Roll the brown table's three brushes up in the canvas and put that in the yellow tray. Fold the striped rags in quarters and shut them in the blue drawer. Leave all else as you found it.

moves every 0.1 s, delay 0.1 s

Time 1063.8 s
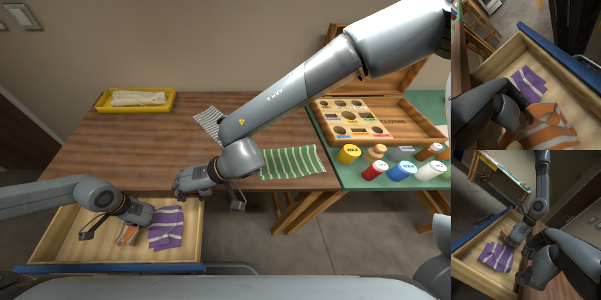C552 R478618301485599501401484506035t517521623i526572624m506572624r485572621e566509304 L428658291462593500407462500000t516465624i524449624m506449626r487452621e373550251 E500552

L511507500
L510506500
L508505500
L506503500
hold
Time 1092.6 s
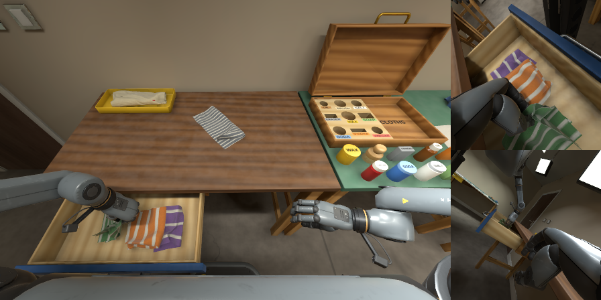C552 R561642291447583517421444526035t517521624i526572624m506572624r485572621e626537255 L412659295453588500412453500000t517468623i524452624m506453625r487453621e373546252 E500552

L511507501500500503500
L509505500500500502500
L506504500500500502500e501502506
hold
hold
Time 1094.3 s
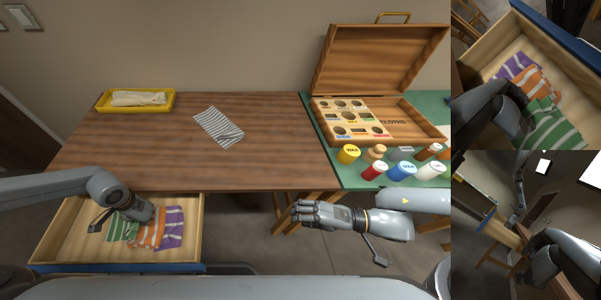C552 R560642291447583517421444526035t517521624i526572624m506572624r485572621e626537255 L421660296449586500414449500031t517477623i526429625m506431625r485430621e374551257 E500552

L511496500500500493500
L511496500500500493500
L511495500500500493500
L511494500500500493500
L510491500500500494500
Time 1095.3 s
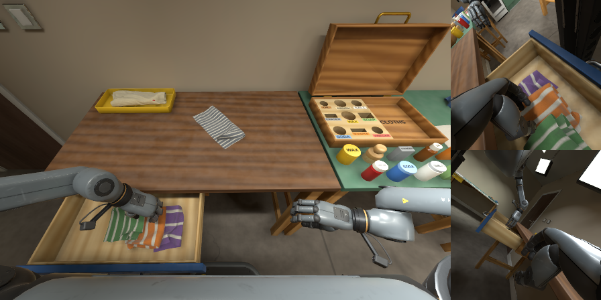C552 R560642291447583517421444526035t517521624i526572624m506572624r485572621e626537255 L432649296472596500404472499032t517477623i526429625m506429625r485429621e374541250 E500552

L495473502500497494500
L494474502500497494500
L492475503500496495500
L489476503500494495500
L486477503501493495500
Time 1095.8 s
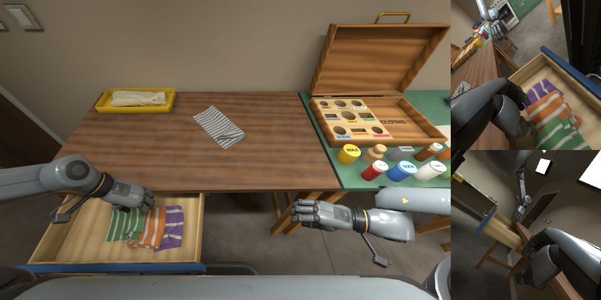C552 R560642291447583517421444526035t517521624i526572624m506572624r485572621e626537255 L429634297482598499402482493032t517477623i526429625m506429625r485429621e376527243 E500552

L485478503501493495500
L487483502500495496500
L490489502500497497500
L495494502
L499498501500499500500
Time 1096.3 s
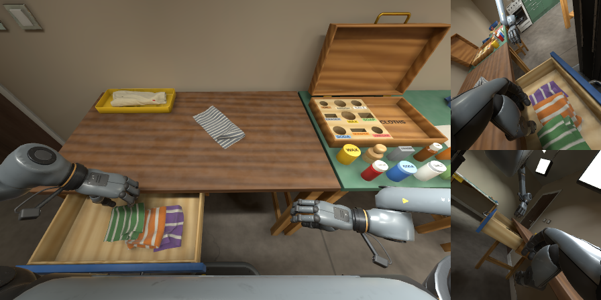C552 R560642291447583517421444526035t517521624i526572624m506572624r485572621e626537255 L423625299490599498402490483032t517477623i526429625m506429625r485429621e380519237 E500552

hold
hold
L505500511503498498500t500503500i500497500m500497500r500497500
L509500525506495497500t500507500i501493500m500493500r499494500
L513498538509491495500m500494500
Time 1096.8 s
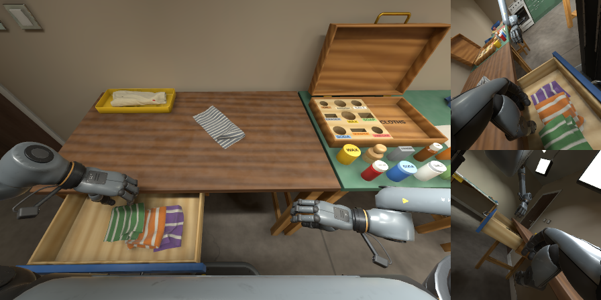C552 R560642291447583517421444526035t517521624i526572624m506572624r485572621e626537255 L424625303491600501402492480035t517479623i526427625m506427625r485427621e379521239 E500552

L517495546511489493500
L518493548512488492500i500499500
L516492547512486492500
L515491546511486493500
L514490545510486493500
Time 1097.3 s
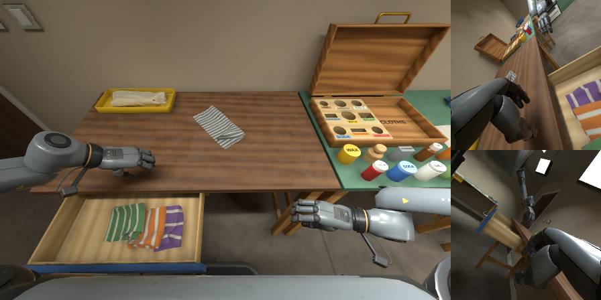C552 R560642291447583517421444526035t517521624i526572624m506572624r485572621e626537255 L433622327502598520410510459045t517484623i526422625m506422625r485423621e375532246 E500552

L513489543508486492500
L512490542507486492500
L512489541507486493500
L511490538506486493500
L511491536505486493500
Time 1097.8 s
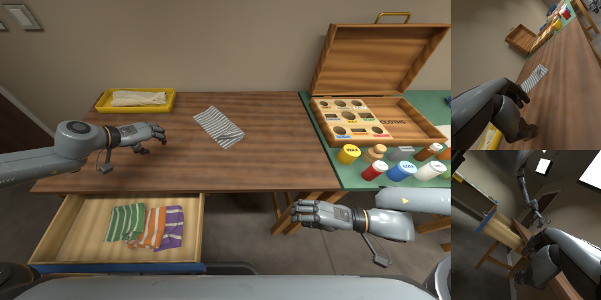C552 R561642291447583517421444526035t517521624i526572624m506572624r485572621e626537255 L440616351508594534426528439046t517484623i526422625m506422625r485423621e374542255 E500552

L510492534504486493500
L510492532503486493500e503513518
L509493530501486493500
L509495527500486494500
L510496526500486494500
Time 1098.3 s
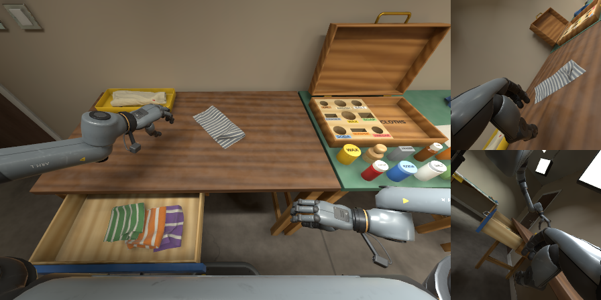C552 R560642291447583517421444526035t517521624i526572624m506572624r485572621e626536255 L446612370510591540451540423046t517484623i526422625m506422625r485423621e377548267 E500552

L510498523499486494500
L510499521498487495500
L511500519497488495500
L512502516496488495500
L513503513495488496500
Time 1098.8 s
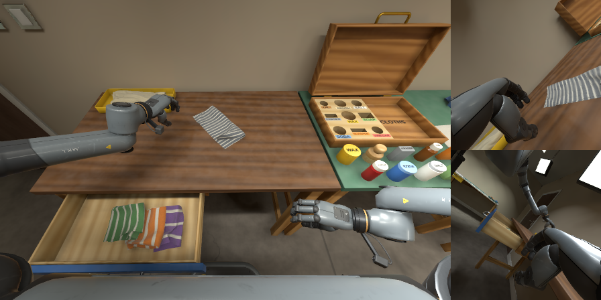C552 R560642291447583517421444526035t517521623i526572624m506572624r485572621e626536254 L451612381510592538473540412046t517484623i526422625m506422625r485423621e382553278 E500552

L514504512494489496500
L516505509493489496500
L517506507493490497500
L518507504492491498500
L519507502491491498500
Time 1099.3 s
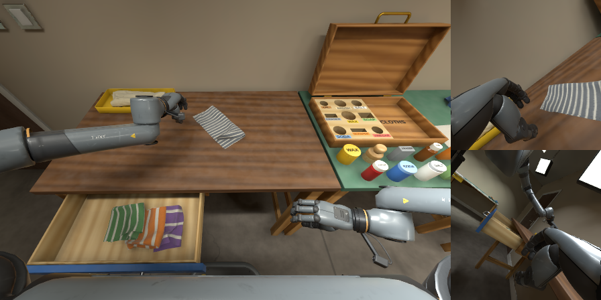C552 R560642291447583517421444526035t517521624i526572624m506572624r485572621e626536254 L459615386510595528495529404046t517484623i526422625m506422625r485423621e390556289 E500552

L521507499491491498500e518498520
L522508497490492499500e518499518
L523508494489493500500e519500518
L524507491489494500500
L524506488488495501500
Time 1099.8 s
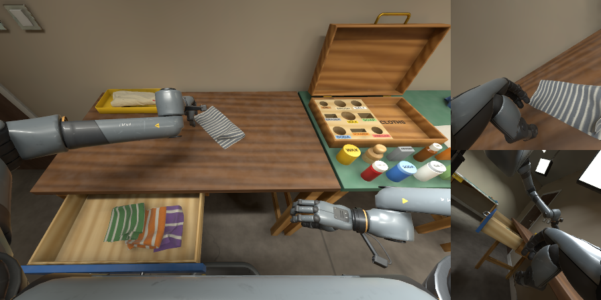C552 R560642291447583517421444526035t517521624i526572624m506572624r485572621e626536254 L471620383509599511510510401046t517484623i526422625m506422625r485423621e400556299 E500552

L525506486488495502500
L526506484488496502500
L525505483488497502500
L522503484489498503500
L517502486492499503500
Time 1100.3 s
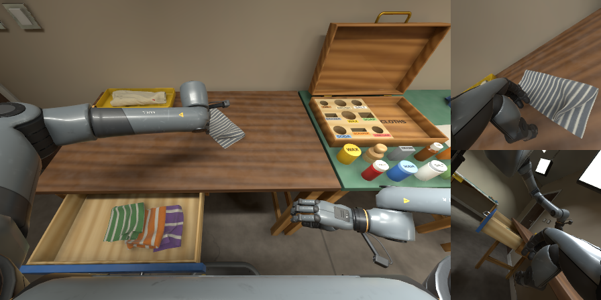C552 R560642291447583517421444526035t517521624i526572624m506572624r485572621e626536254 L484623374505599489518488402046t517484623i526422625m506422625r485423621e412556306 E500552

L509500492496499501500
L502500497498500500500
hold
L499500501500500500500
L500500501t500502500i500498500m500497500r500497500
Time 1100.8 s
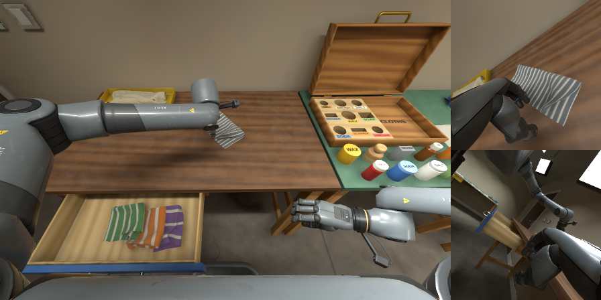C552 R561642291447583517421444526035t517521623i526572624m506572624r485572621e626536254 L487623371503598483519482403046t517484623i526422625m506422625r485423621e414556308 E500552

L501500506501497500500t500508500i501492500m500492500r499491500
L502500512503493501500t500512500i501488500m500488500r499488500
L504500517504490502500e518500508
L505501521505487502500e521501508
L504501522505486501500e522503508
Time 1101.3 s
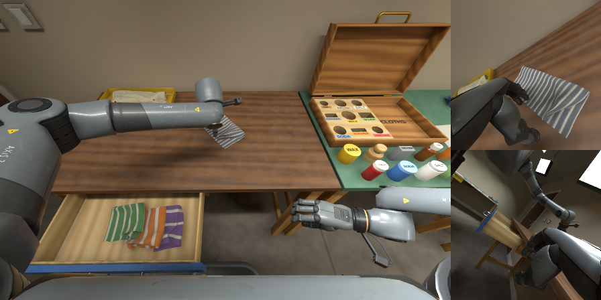C552 R561642291447583517421444526035t517521624i526572624m506572624r485572621e626536255 L489624378503599487530487406068t517495623i527411625m506411625r484411621e421557310 E500552

L503502522505486501500
L502504521505488502500
L502507520504489502500
L501511520504490502500
L501514519504490502500
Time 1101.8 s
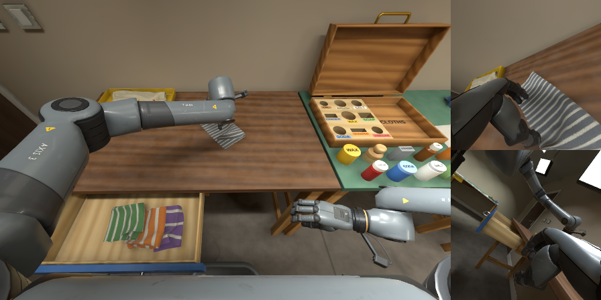C552 R560642291447583517421444526035t517521624i526572624m506572624r485572621e626536255 L490627391502600497554496416070t517496623i527410625m506410625r484410621e434561313 E500552

L501513514503492502500
L500510509502495501500
L499505504
L499501501
hold
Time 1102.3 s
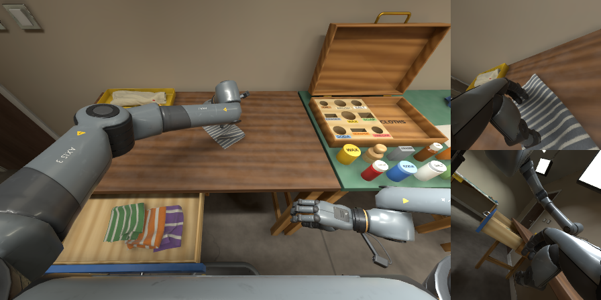C552 R560642291447583517421444526035t517521624i526572624m506572624r485572621e626536255 L490631396500600500561500421070t517496623i527410625m506410625r484410621e441564314 E500552

hold
L501504500
L500509500
L500512500
L499512500
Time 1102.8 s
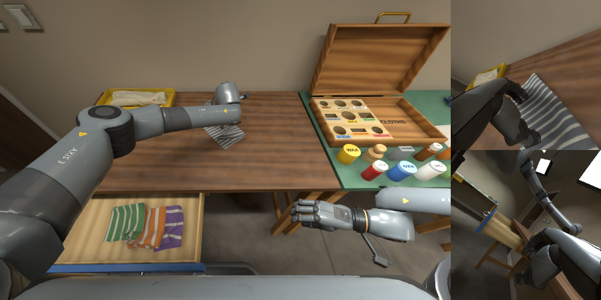C552 R560642291447583517421444526035t517521624i526572624m506572624r485572621e626536255 L490634396500600500561500420070t517496623i527410625m506410625r484410621e442565313 E500552

L500511500
L500509500
L501506500
hold
hold
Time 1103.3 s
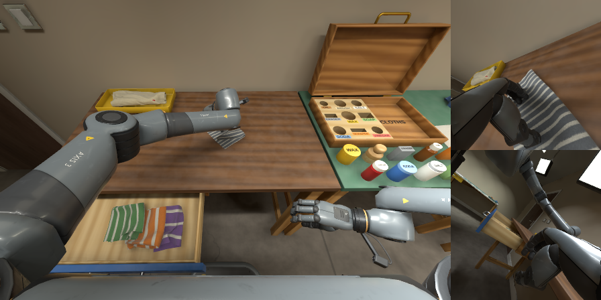C552 R560642291447583517421444526035t517521624i526572624m506572624r485572621e626537255 L490638396500600500561500421070t517496623i527410625m506410624r484410621e443567313 E500552

L500504500
hold
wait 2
L500505500499500500500t500500501
Le501497500
Lm500499501
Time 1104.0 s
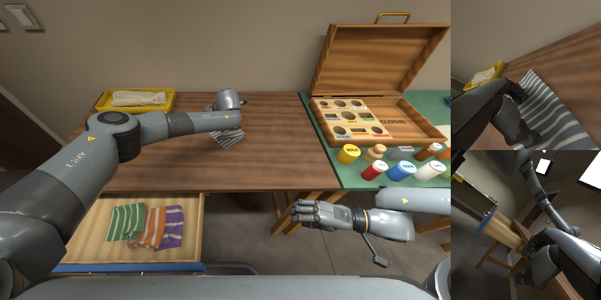C552 R560642291447583518421444525035t517521624i526572624m506572624r485572621e626537255 L490638396500600501561501421070t516496624i528410625m506410624r484410621e444567313 E500552

Lt501500500
L500505499t501501500i500501500m500500501r500501500
Lt501496500i500504500m500502500r501506500
L499505501t501486500i499509500m500505500
L498505502t501475498i499514500m500509499
L497505502t502470496i499516499m500511499r500503500
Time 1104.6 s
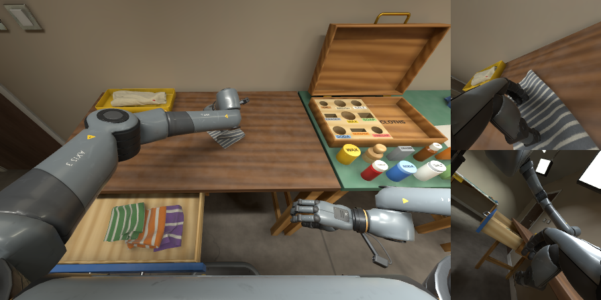C552 R560642291447583518421444525035t517521624i526572624m506572624r485572621e626537255 L490638397500600500561500421054t516487624i527418625m506415624r484416621e444566314 E500552

L496505502t502473495i499516498m500512499r501507500
L497505502t502480494i499517497m500514499r501512500
L498504502t501486496i499516497m500513499r501514500
L499504501t501490497i499512498m500511499r501512500
L499503501t500493498i499509498m500509499r501509500
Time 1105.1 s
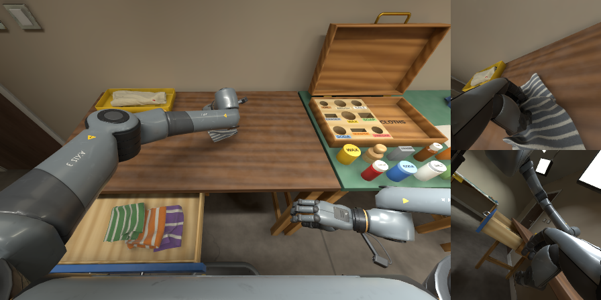C552 R560642291447583517421444526035t517521624i526572624m506572624r485572621e626536255 L489639398500600500561501421005t519457618i525438622m506434622r485431621e444567313 E500552

L498503501t501492497i499510498m500507499r501507500
L498503502t501490496i499510497m500507499r500505500
L497503503t501489496i499511497m500507499r500505500
Lt501488496i499511497m500507499
L497504503t501487495i499512496m500507498r500503500
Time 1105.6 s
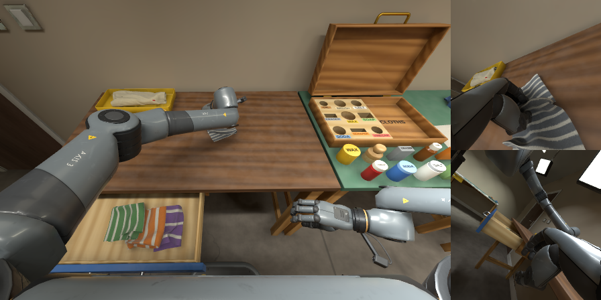C552 R560642291447583518421444526035t517521624i526572624m506572624r485572621e626537255 L488638399500600500561500421002t518458619i525440623m506439623r486440621e444567313 E500552

L497504503t501486495i499513496m500508498r500503500
L497504503t502485494r500503500
L497504503
L497505503t502483493i499514495m500508497r500502500
L497505503r500502500
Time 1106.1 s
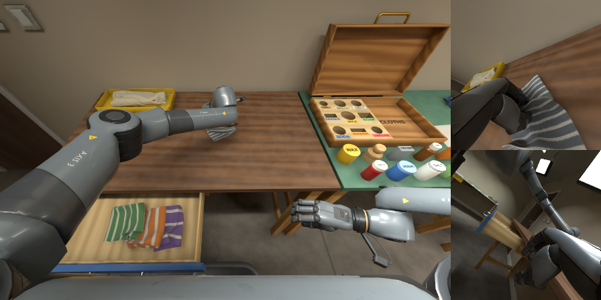C552 R560642291447583518421444525035t517521624i526572624m506572624r485572621e626537255 L487638401500600500561500421001t518458620i525441624m506440624r487444621e445567313 E500552

L497505502i499514495m500508497
L497505502
L497505503t502482493i499515494r500501500
L497505503m500509497
L497505503r500501500
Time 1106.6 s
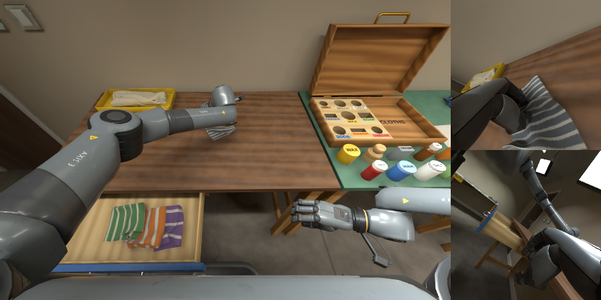C552 R560642291447583518421444525035t517521624i526572624m506572624r485572621e626537255 L486638402500600500561500421000t517458620i525442624m506441624r487446621e445567314 E500552

L497505502i499515494r500501500
Lt503481492i499516494m500509496r500501500
L499505501r500501500
hold
Lr500501500
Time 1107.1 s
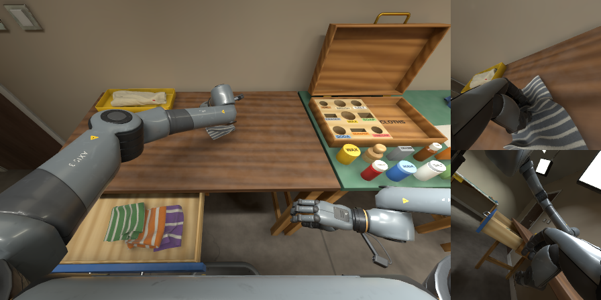C552 R560642291447583518421444525035t517521624i526572624m506572624r485572621e626537255 L486638402500600500561500421000t517458621i525442625m506441625r487447621e445567314 E500552

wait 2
L499503500
L499501500
L499498501
L499493501m500510496
L500489500i499516493
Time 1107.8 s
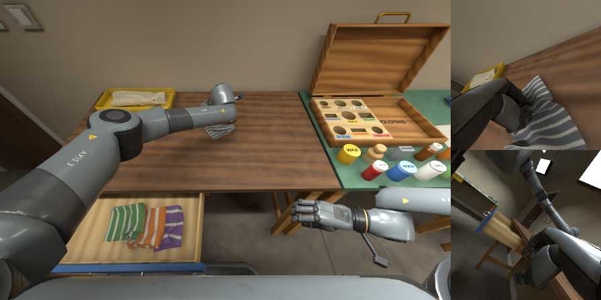C552 R560642291447583517421444526035t517521624i526572624m506572624r485572621e626536254 L486636402500600500561500421000t517458621i525442625m506441625r487448621e445566313 E500552

L500487499
L500486499t503480491i499517493r500501500
L499485500
L500483500
L499481499
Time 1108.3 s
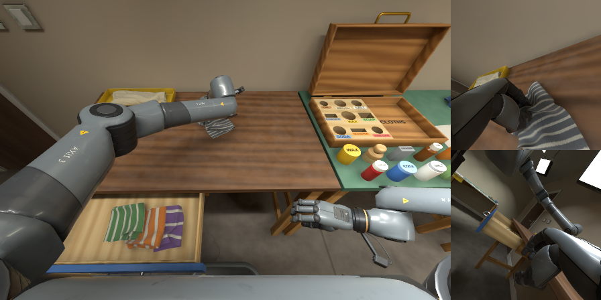C552 R560642291447583517421444526035t517521624i526572624m506572624r485572621e626536255 L486629402500600500561500421000t517458621i525442625m506441625r487448621e442562314 E500552

L499479499e494487502
L500479499
L500478498
L500479498
L499479498500501500500
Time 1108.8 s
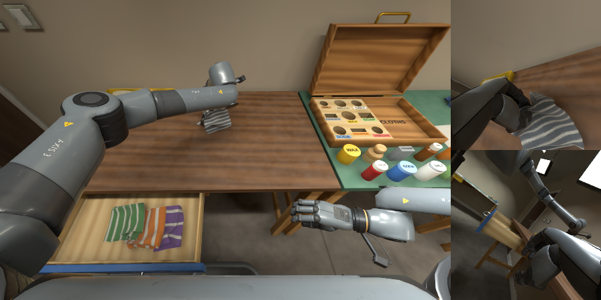C552 R560642291447583517421444526035t517521624i526572624m506572624r485572621e626536255 L485617401500600500561500421000t517458621i525442625m506441625r487448621e439557315 E500552

L499480497500503500500
L496480494500504500500
L493481491500505500500
L492481490500506500500e478487496
L491482489499505500500
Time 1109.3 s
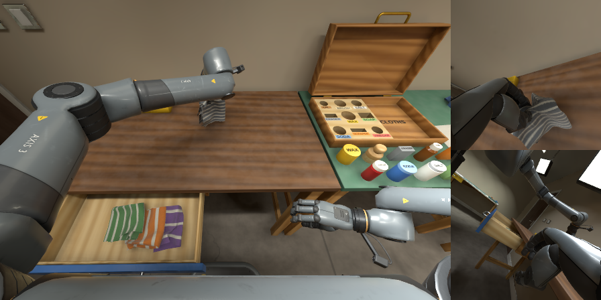C552 R560642291447583517421444526035t517521624i526572624m506572624r485572621e626536255 L483606397500600501554501416000t517458621i525442625m506441625r487449621e430551314 E500552

L492486490499504500500
L494491493500503500500
L498496497500502500500
hold
hold
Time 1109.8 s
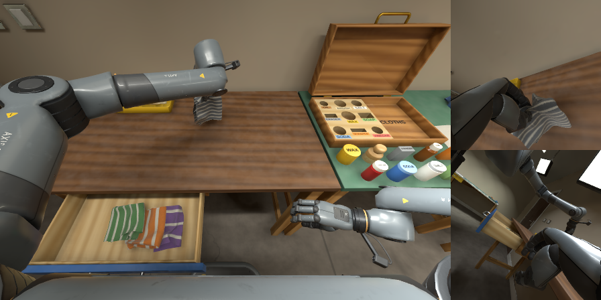C552 R560642291447583517421444526035t517521624i526572624m506572624r485572621e626537255 L481602394500600500550500413000t517458621i525442625m506441625r487449621e424549312 E500552

hold
hold
hold
hold
L499500500
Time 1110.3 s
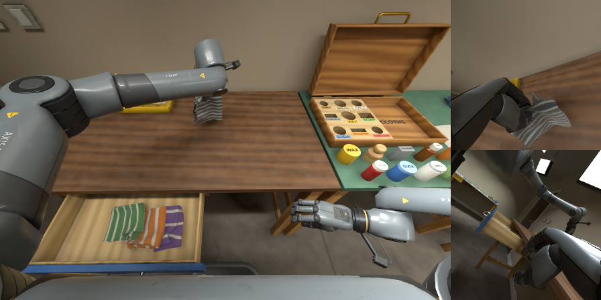C552 R560642291447583517421444526035t517521624i526572624m506572624r485572621e626536255 L481602394500600500550500413000t517458621i525442625m506441625r487449621e424549312 E500552

hold
hold
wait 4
L498499499
L490499494500504500500
L480500488500508500500
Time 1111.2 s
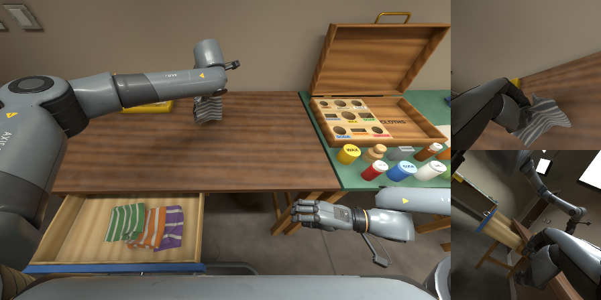C552 R560642291447583517421444526035t517521624i526572624m506572624r485572621e626536255 L480602394500600500549500413000t517458621i525442625m506441625r487449621e421548311 E500552

L469500482500512500500
L461500478500515500500e452494473
L459500476500516500500e451492468
L461501476499516500500e457491466
L463501476499516500500e461490463
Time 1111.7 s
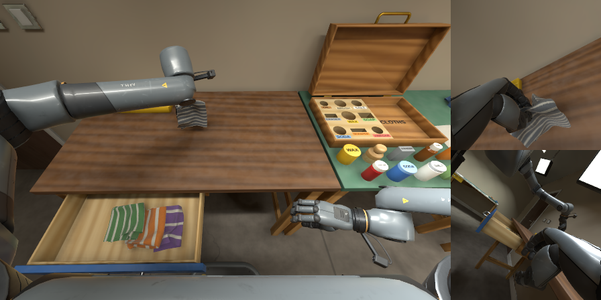C552 R561643291447583517421444526035t517521624i526572624m506572624r485572621e626537255 L459602382500600500523501403000t518458621i525442625m506441625r487449621e397546297 E500552

L464501476500516500500e464490460
L464500476500516500500
L465499477499516500500
L466500476499516500500
L467500476500516500500
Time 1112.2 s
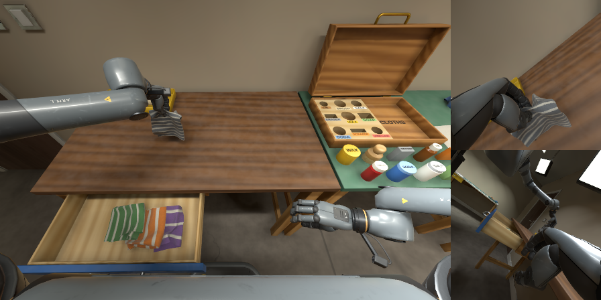C552 R561642291447583517421444526035t517521624i526572624m506572624r485572621e626537255 L442602370500600500495500400000t518458621i525442625m506442625r487449621e381539275 E500552

L468500477500516500500
L469500477499517500500
L470500477498517500500
L470501477498516501500
L470501477499516501500
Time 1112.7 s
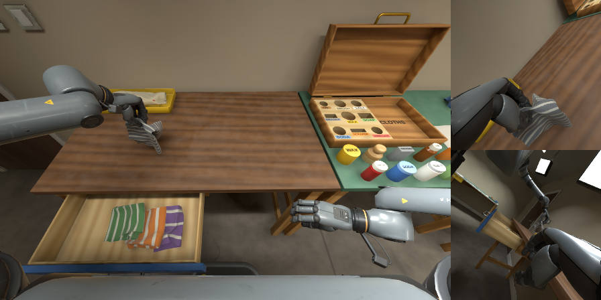C552 R561643291447583517421444526035t517521624i526572624m506572624r485572621e626537255 L423603356499600500462499408000t518458621i525442625m506442625r487449621e376531256 E500552

L471500477499517501500
L473499477498517501500
L474500477498516501500
L475500477498517501500
L475500477498517501500
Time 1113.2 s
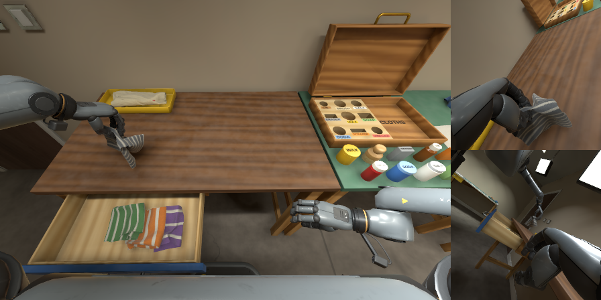C552 R560643291447583517421444526035t517521624i526572624m506572624r485572621e626537255 L409603344498600499438497421000t518458621i525442625m506442625r487449621e377526244 E500552

L477499477499517501500
L479500476499517501500
L480500475498517501500
L480501475498517501500
L481501474498516501500e501501490
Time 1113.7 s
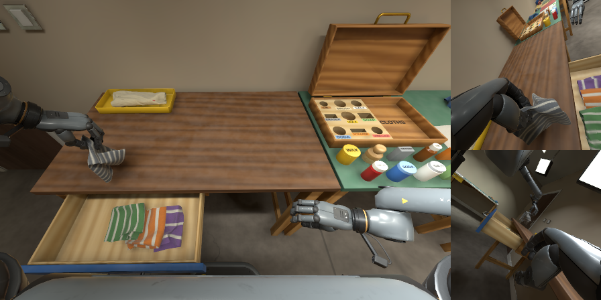C552 R560643291447583517421444526035t517521624i526572624m506572624r485572621e626537255 L397602331496600498417495445000t518458621i525442625m506442625r487449621e378524238 E500552

L483501472499516502500
L485501471499517502500
L486503469498517502500
L486504470499516502500
L487504472499516502500
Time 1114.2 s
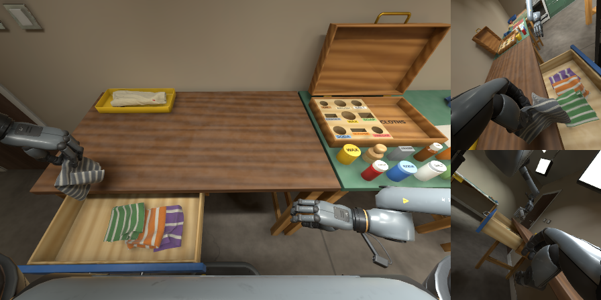C552 R560642291447583517421444526035t517521624i526572624m506572624r485572621e626536255 L388603315492600499404492473000t518458621i525442625m506442625r487449621e379523232 E500552

L489505474499515502500
L489507476499512503500
L490511478499508503500
L491516480499505503500
L492521483499504502500
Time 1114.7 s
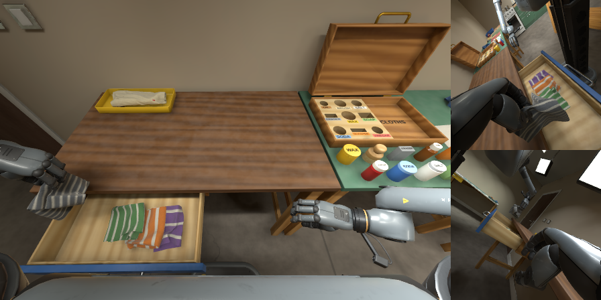C552 R560642291447583517421444526035t517521624i526572624m506572624r485572621e626536255 L382607302488599500401488495000t518458621i525442625m506442625r487449621e380521227 E500552

L492523485499503502500
L493523488500502503500
L495523492500502502500
L497522495500501501500
L497522497500500501500
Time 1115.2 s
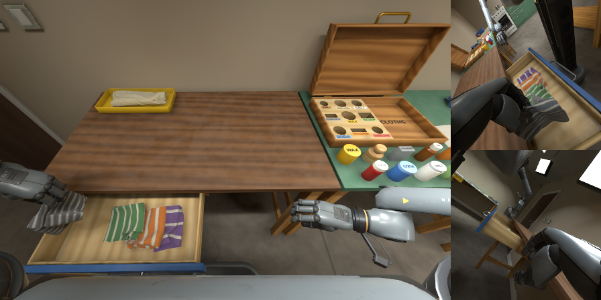C552 R560642291447583517421444526035t517521624i526572624m506572624r485572621e626536255 L378620295484599500401484500000t518458621i525442625m506442625r487449621e380522229 E500552

L497522498500500501500
L498521498500500501500
L499517498
L500511499
L500505500500500501500
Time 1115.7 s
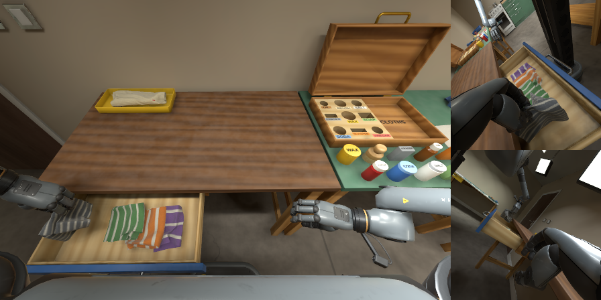C552 R561642291447583517421444526035t517521624i526572624m506572624r485572621e626536255 L377630294483599500401483500000t518458621i525442625m506442625r487449621e378524233 E500552

hold
L500500500
hold
hold
hold
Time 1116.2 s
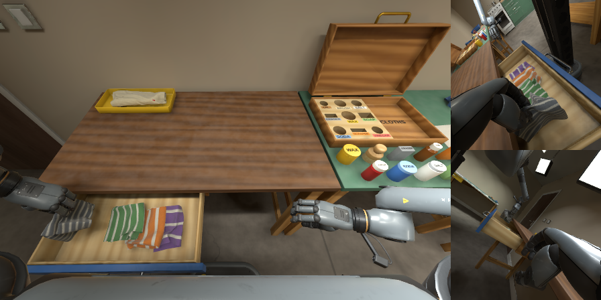C552 R561642291447583517421444526035t517521624i526572624m506572624r485572621e626536255 L377631294482598500402482500000t518458621i525442625m506442625r487449621e378524233 E500552

hold
hold
hold
L505499500500500498500
L511498501500500496500
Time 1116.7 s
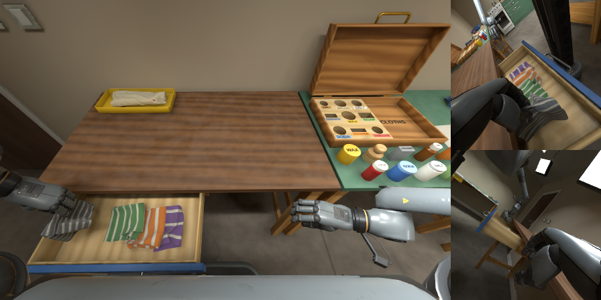C552 R560642291447583517421444526035t517521624i526572624m506572624r485572621e626536255 L377631294483598500402483500000t518458621i525442625m506442625r487449621e378524233 E500552

L517498501500500494500
L521498501500500493500
L523498500500500493500
L523498500500500492500
L522499501500500492500
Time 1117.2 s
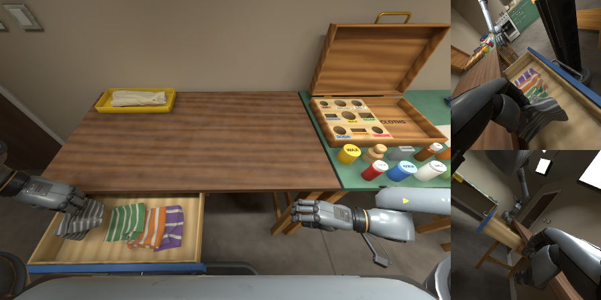C552 R560642291447583517421444526035t517521624i526572624m506572624r485572621e626536255 L388630295494600500400494499000t518458621i525442625m506442625r487449621e378524234 E500552

L522500501500501492500
L522500500500501493500
L522500500500500493500
L522501500500500493500
L522502500500500493500
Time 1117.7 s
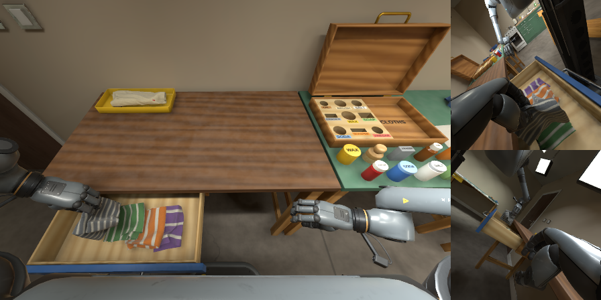C552 R560642291447583517421444526035t517521624i526572624m506572624r485572621e626536255 L401630295508600500400508500000t518458621i525442625m506442625r487449621e377525236 E500552

L522503500500500493500
L521504500500500493500
L517504500500500494500
L512503500500500496500
hold
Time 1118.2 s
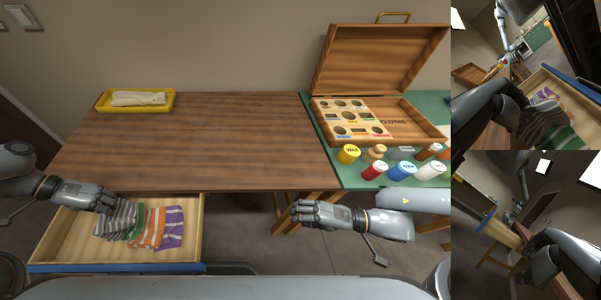C552 R560642291447583517421444526035t517521624i526572624m506572624r485572621e626536255 L412632295520598500402520500000t518458621i525442625m506442625r487449621e376527239 E500552

hold
L500500500
hold
hold
hold
